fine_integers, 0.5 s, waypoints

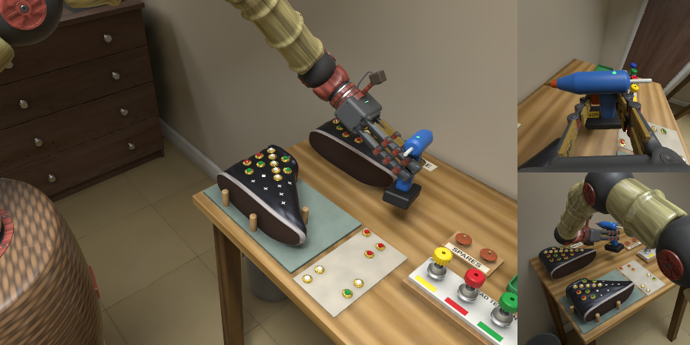R 829 -114 156, 28 -85 -45, -88 -41 22, 46. Camera 226 -577 694, 38 68 -63, 88 -48 0
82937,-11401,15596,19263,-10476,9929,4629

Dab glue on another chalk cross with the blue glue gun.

86882,-13050,8401,18931,-12575,11625,6649
